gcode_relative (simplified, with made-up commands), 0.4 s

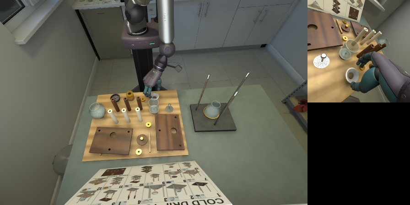R 463 82 66, 0 0 -100, 65 -76 0, 54, tips 15 12 124, 24 81 125, 6 81 125, -10 41 65, -22 39 59. Base. Camera 955 91 662, -58 -2 -82, 4 100 -5

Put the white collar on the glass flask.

G91 G1 X0.0 Y0.1 Z-6.9 A0.0 B0.0 C0.0 S65.8
M100 (thumb) -0.1 -6.6 0.0
M100 (index) 0.0 6.4 0.0
M100 (middle) 0.1 6.0 0.0
